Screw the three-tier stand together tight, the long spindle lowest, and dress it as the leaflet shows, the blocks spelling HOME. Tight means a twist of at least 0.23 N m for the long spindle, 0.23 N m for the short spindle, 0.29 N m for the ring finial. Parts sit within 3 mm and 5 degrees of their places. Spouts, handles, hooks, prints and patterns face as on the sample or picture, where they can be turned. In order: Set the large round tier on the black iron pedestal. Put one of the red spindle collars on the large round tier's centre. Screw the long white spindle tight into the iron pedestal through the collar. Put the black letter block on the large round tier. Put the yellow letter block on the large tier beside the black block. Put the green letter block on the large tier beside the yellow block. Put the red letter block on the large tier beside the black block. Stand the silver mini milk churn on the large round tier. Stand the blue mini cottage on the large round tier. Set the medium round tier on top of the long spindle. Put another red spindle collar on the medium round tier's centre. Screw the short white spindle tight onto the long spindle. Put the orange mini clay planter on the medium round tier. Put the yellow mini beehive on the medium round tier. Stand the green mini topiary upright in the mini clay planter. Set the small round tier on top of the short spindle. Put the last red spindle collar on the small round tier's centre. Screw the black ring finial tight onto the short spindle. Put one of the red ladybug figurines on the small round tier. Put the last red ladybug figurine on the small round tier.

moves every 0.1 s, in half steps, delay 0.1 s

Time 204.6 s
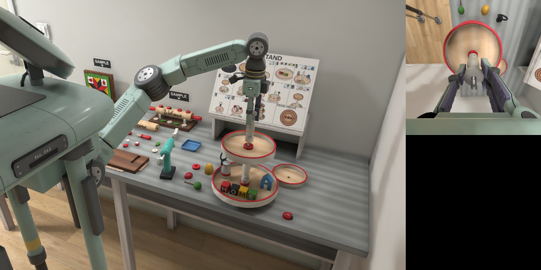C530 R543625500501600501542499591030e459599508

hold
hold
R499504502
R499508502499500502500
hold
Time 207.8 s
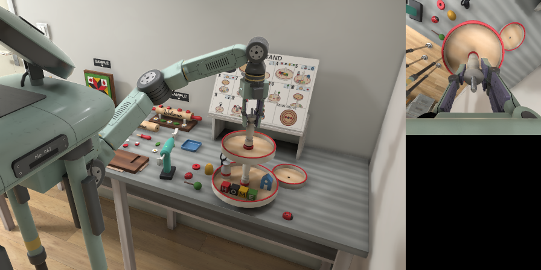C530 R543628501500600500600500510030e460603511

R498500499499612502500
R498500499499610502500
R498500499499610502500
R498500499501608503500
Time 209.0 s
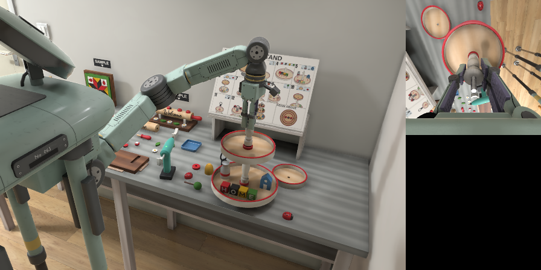C530 R542629500499600500438499422030e463608512

R500500500502610501500e496496499
R500500500500612500500
R502500501500610500500e496498500
R502500501500610500500
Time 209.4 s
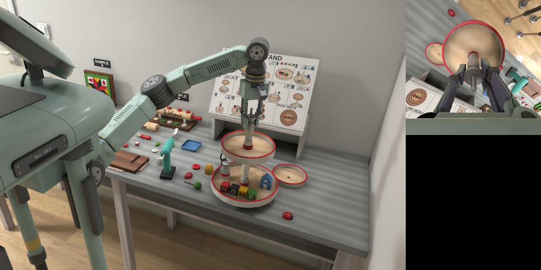C530 R542629500499600500401499487030e463608512

R502500501500610500500e497500501
R500500500500608500500
R500500500500610500500e497500501
R500500500500610500500
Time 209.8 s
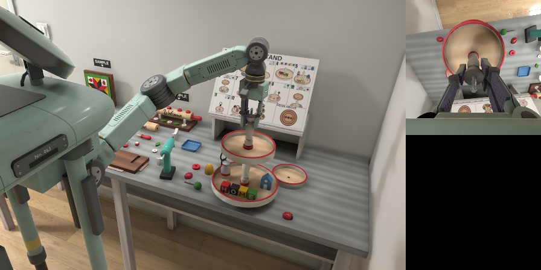C530 R542629500500600501421499561030e463608512

R500500500499608502500e498498499
R500500500499606502500
R500500500500586500500
R501500498500562500500e501498498
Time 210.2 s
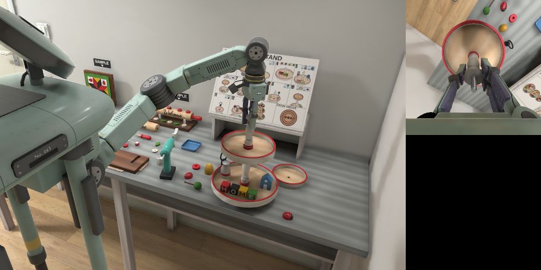C530 R542629501500600501484499599030e462608513

R503500499500532500500
R503500499500512500500
hold
hold
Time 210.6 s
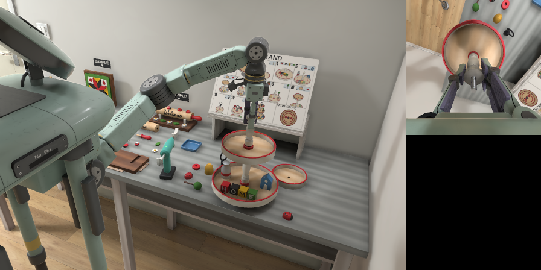C530 R542629501500600500504500600030e462608512

R500500500500500500513
hold
hold
hold
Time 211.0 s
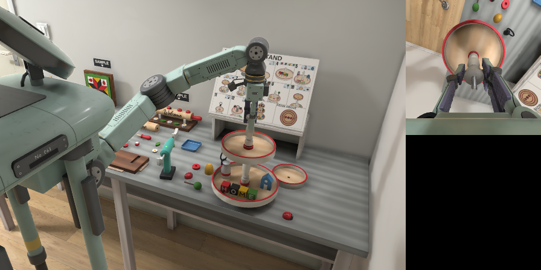C530 R543629500500600500505500600039e462608512

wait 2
R500500500500498500500
R500500500500480500500
R500500500500456500500
R500500500500426500500
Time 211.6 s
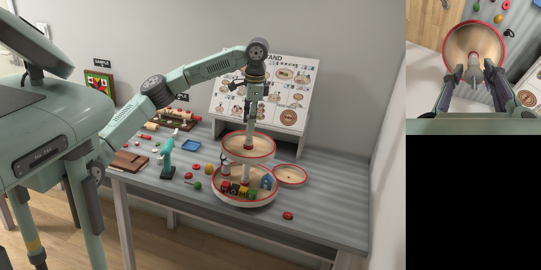C530 R542629500500600501499499600043e462608512

R500500500500404500500
R500500500500390500500
R500500500498388499500
R500500500500388500500
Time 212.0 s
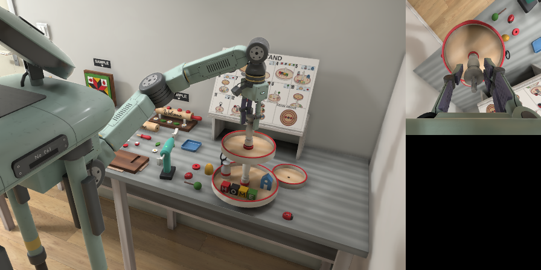C530 R542629500500600501441499581043e462606512

R499500502500390500500
R500498500501390498500
R500498500501388498500
R500500500500386500500
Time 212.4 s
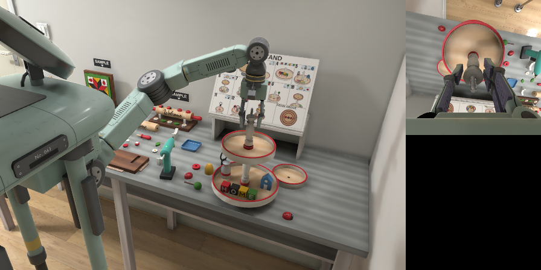C530 R542629500500600500401500515043e460603511

R500500500498390499500
R500500500500388500500
R500500500500388500500
R501500498500388500500e498496499
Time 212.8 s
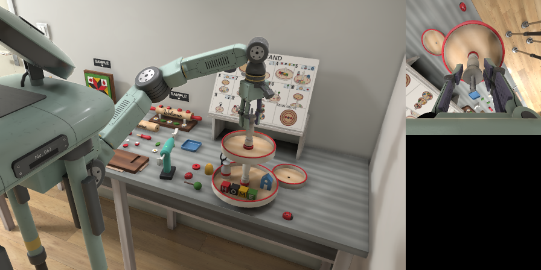C530 R542629501500600500420500440043e459600510

R500500500501386498500
R499502502500386500500e499500502
R499500502500386500500e500502500
R501500498500388500500
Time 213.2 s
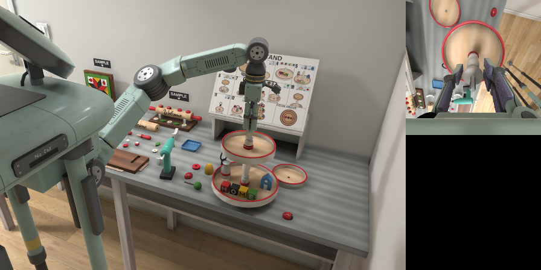C530 R542629501500600500487500401043e458599509

R500500500500388500500e500502500
R500498500500388500500
R500500500500388500500e500500500
R500500500500388500500e500504504
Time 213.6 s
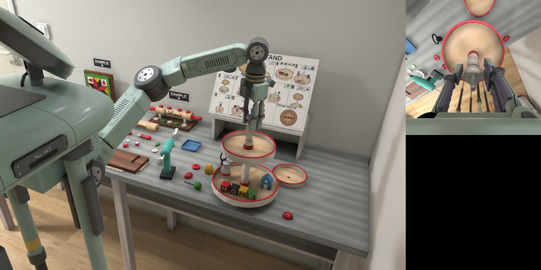C530 R542629501500600500562500421043e458599509

R499500497500388500500
R500500500500388500500e499502502
R500500500500388500500e502504501
R500500500500388500500
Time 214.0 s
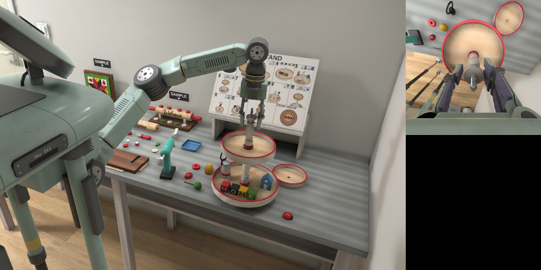C530 R542629500500600500599500489043e458599509

R500500500500390500500e498498499
R500500500500388500500e499502502
R500502500500394500500
R500500500500412500500
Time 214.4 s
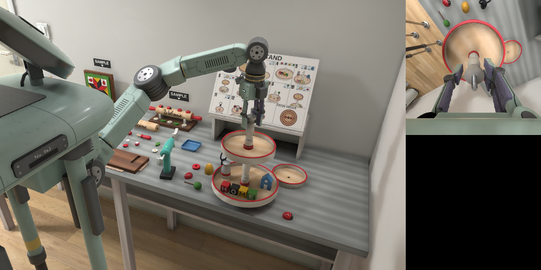C530 R542629500500600500577500564043e458599509

R500498500500438500500
R500498500500466500500
hold
R500500500
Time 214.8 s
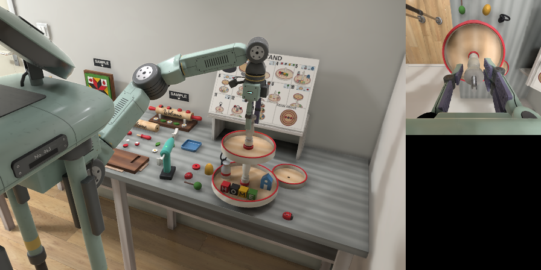C530 R542629500500600500539500592043e457597508

R500500500500502500486
hold
R500500500500500500500
hold
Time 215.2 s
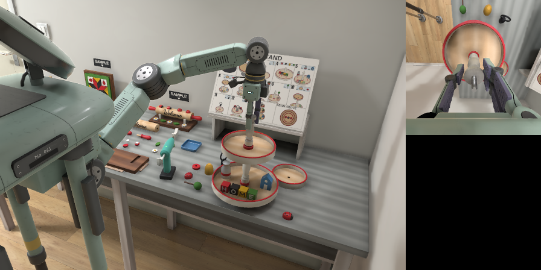C530 R542629500500600500539500592036e457597508

R500500500500504500500
R500500500500520500500
R500500500500542500500
R501500498500574500500
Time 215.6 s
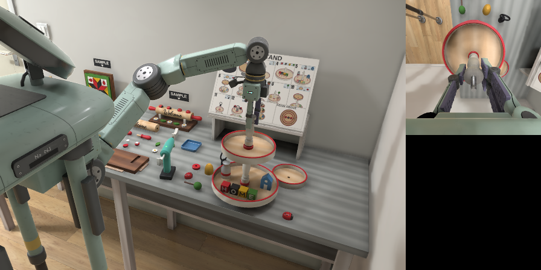C530 R542629501500600500543500590031e458597509

R501500498500598500500
R500500500500608500500
R498500499500614500500
R499500497500612500500
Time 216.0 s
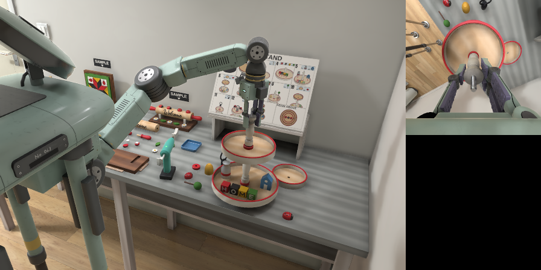C530 R542629501500600500588500548031e459600510

R501502498500606500500
R501502498500582500500
R500500500500558500500
R498500499500540500500
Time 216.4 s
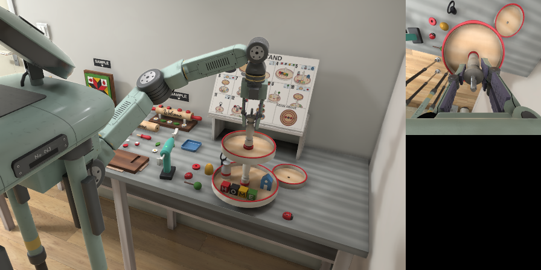C530 R543629500500600500598500478031e460603511

R498500499500536500500
R498500499500536500500
R500502500500542500500
R500502500500566500500e509516504
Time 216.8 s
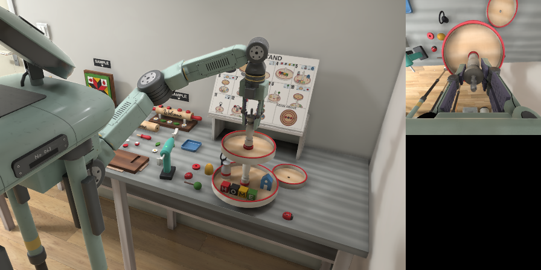C530 R542629500500600500588500452031e460604511

R500502500499592502500
R498502499499610502500
R498502499500614500500
R498502499500614500500
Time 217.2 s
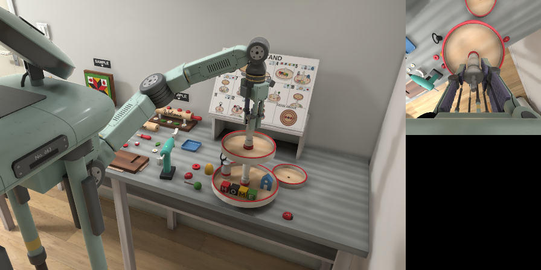C530 R543629500499600500547500412031e462607512

R500502500500612500500e501504503
R500502500500610500500
R498502499500612500500e499498502
R497502501499612502500
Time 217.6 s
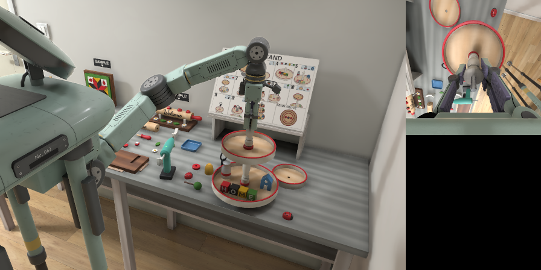C530 R543629500500600500469500405031e463608512

R497502501499612502500e500498500
R499502502500612500500
R499502502500614500500e497498501
R499502502500612500500
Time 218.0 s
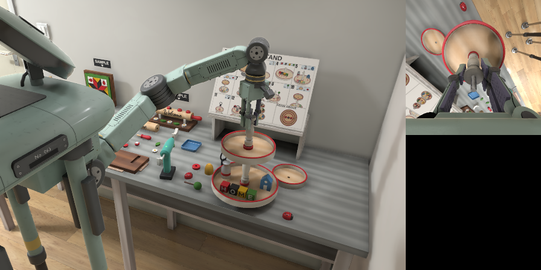C530 R542629500500600500410500456031e463608512

R499502502500612500500e500498500
R499502502500612500500
R499502502500610500500e499500502
R499502502500612500500
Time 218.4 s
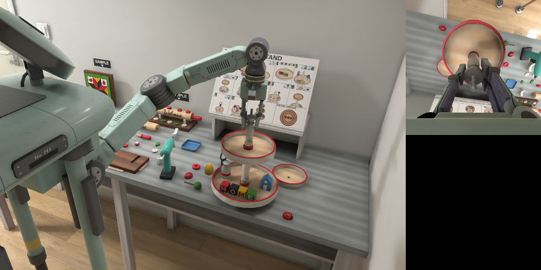C530 R542629500500600500405500533031e462608512

R499502502502610501500e500498500
R501502503502614501500
R501502503500608500500e500498500
R499502502499590502500
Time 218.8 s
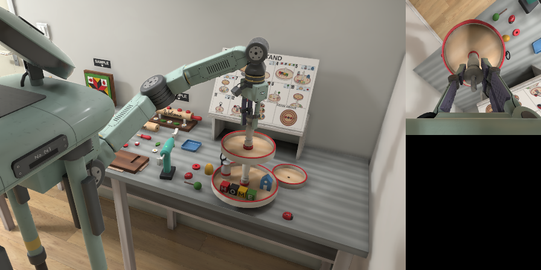C530 R542629500500600500457500590031e462608513

R500500500500564500500
R502500501500534500500
R502500501500512500500
hold
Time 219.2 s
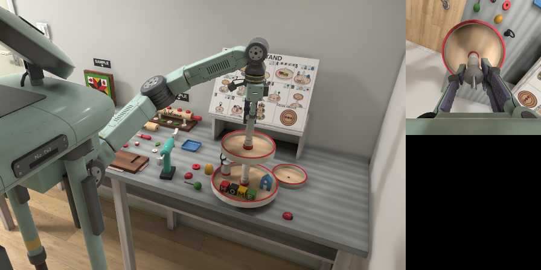C530 R542629500500600500504500600031e463609513

R500500500500500500500
hold
R502500501500500500513
hold
hold
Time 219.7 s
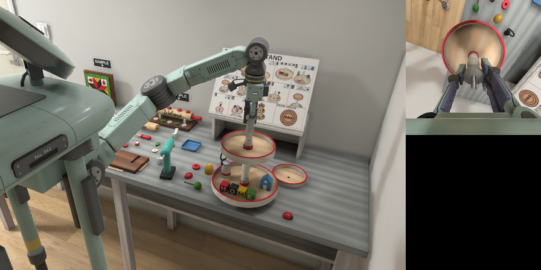C530 R542629500500600500505500600033e463609513

hold
R498500499500496500500
R500500500500480500500
R500500500500458500500
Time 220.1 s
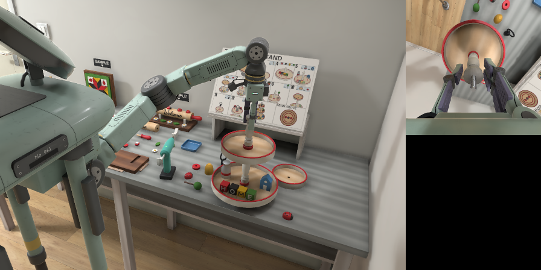C530 R542629500500600500502500600044e463609513

R500500500500426500500
R500500500500402500500
R500500500500390500500
R500500500500390500500
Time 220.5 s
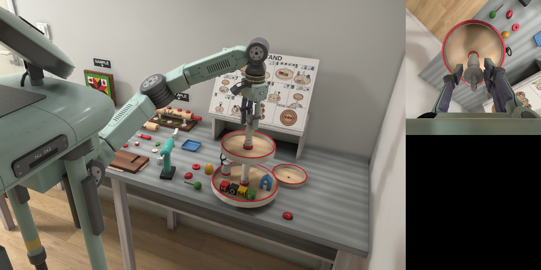C530 R542629500500600500449500586044e462607512

R500500500500390500500e489480496
R500500500501388498500
R500500500501388498500
R500500500500390500500
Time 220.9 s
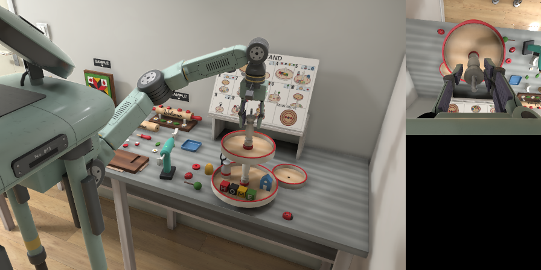C530 R542629500500600501403500525044e460603511

R500500500500388500500
R500500500500390500500
R500500500500386500500
R500500500500386500500
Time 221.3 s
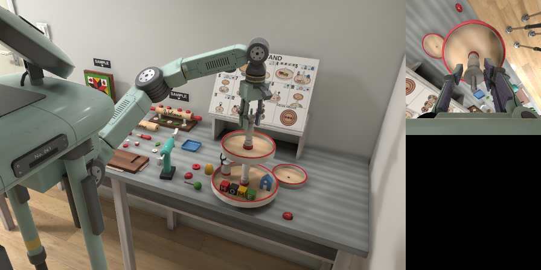C530 R542629500499600500415500448044e459600510

R500498500501388498500e496498500
R499498502501386498500
R500500500498388499500e499504502
R500500500500388500500e502504501
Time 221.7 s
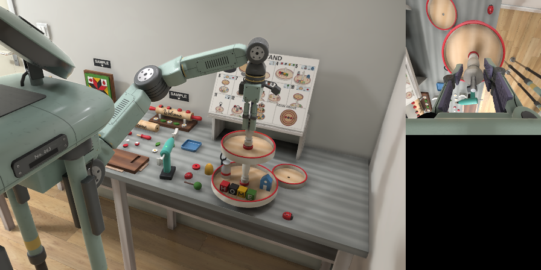C530 R542629501500600500477500403044e458599510

R501502498500386500500
R500500500500388500500e498498499
R500500500500388500500e500500500
R500500500500388500500
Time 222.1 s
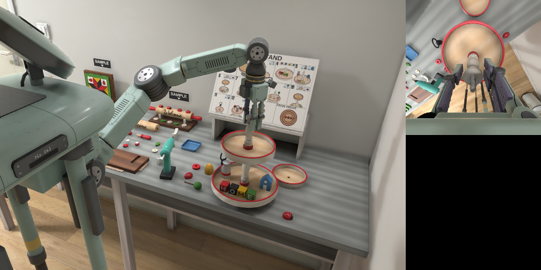C530 R542629500500600500553500415044e458599509

R500500500500388500500e499502502
R498498499500388500500
R500500500500388500500e499502502
R500500500500386500500e501504503
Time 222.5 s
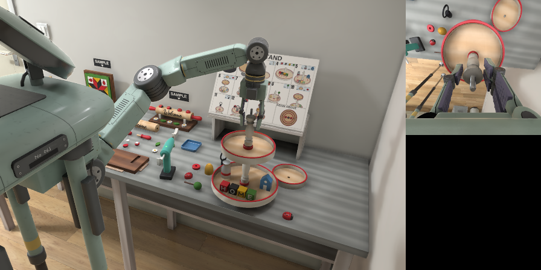C530 R542629500500600500598500480044e458599509

R500502500500390500500
R499502502500388500500e496496499
R500500500500388500500e500502500
R501498498500392500500
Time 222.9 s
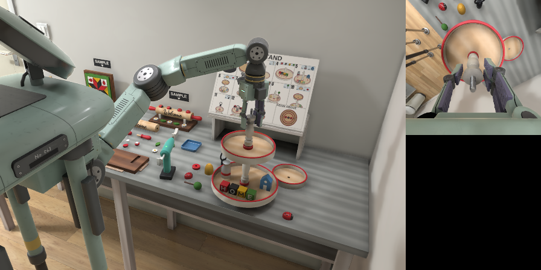C530 R542629501500600500584500555044e458599509

R500500500500410500500
R500500500500436500500
R500500500500466500500
R500500500500488500500
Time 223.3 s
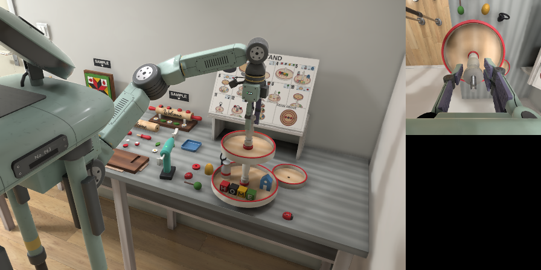C530 R542629500500600500541500591044e457597509

R500500500
R500500500500500500486
hold
hold
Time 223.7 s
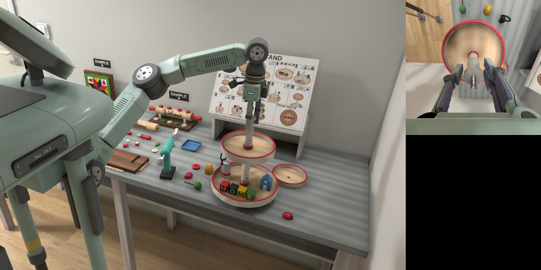C530 R542629500500600500538500592042e457597509

hold
hold
hold
R500500500500504500500
R500500500500520500500
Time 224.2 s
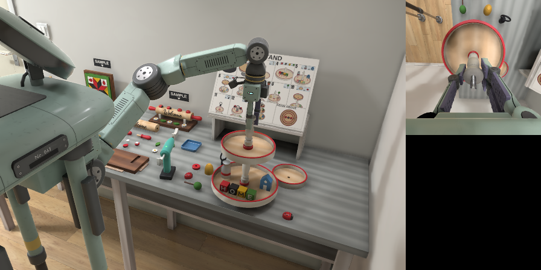C530 R542629500500600500539500592031e457597508

R500500500500544500500
R500500500500574500500
R500500500500598500500
R500500500500608500500
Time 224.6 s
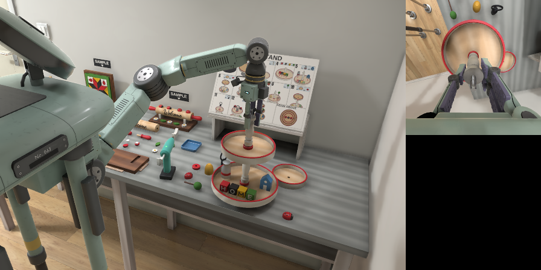C530 R542629500500600500570500571031e458598509

R500500500500612500500
R500500500500612500500
R500500500500614500500
R500500500500612500500e512522509
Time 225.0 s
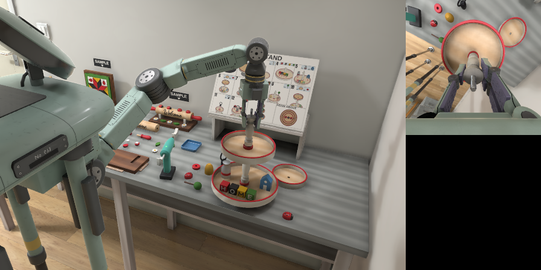C530 R542629500500600500600500500031e459602511

R502500501500612500500
R500500500499614502500
R500500500500612500500
R500500500500614500500
